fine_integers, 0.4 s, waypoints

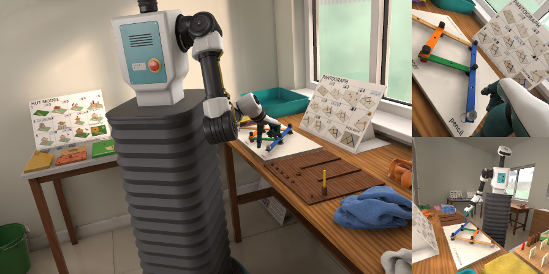R 258 -326 82, 0 -1 -100, 82 -57 0, 66, tips 15 -9 124, 17 100 126, 6 43 79, -10 40 66, -22 39 59. Base. Camera -1136 -571 634, 88 33 -34, 31 -94 -12
25761,-32570,8195,27797,14517,-25,6597,1468,-927,12381,1691,10018,12563,574,4323,7890,-981,4015,6577,-2172,3946,5946,0,0,0

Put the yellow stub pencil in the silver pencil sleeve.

25771,-32576,8788,27796,14516,-19,6825,1466,-454,12336,1495,9837,12417,589,4322,7435,-984,4006,6575,-2138,3959,5896,0,0,0
